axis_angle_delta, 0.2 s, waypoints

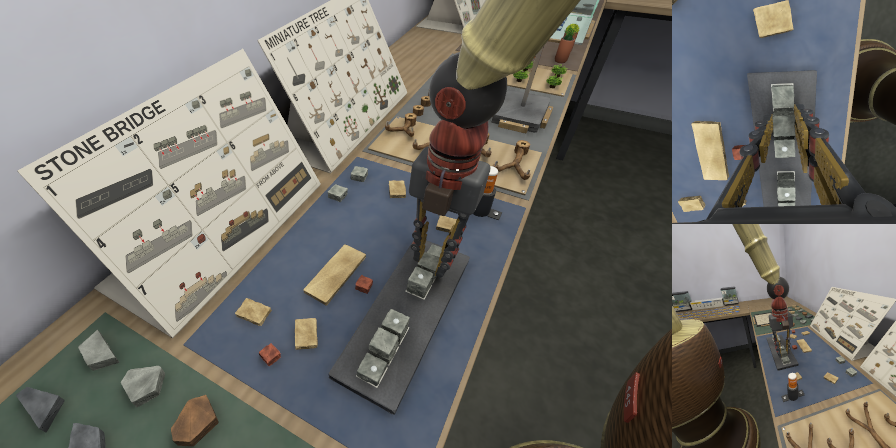R 499 -72 54, 1 0 -100, -100 0 -1, 29. Base. Camera 397 365 545, 39 -60 -70, -86 -51 -4

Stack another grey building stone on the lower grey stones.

position: 0.0 0.0 0.0; rotation: -0.40 0.92 -0.01 0.1; gripper: 4.3
base: 0.0 0.0 0.0
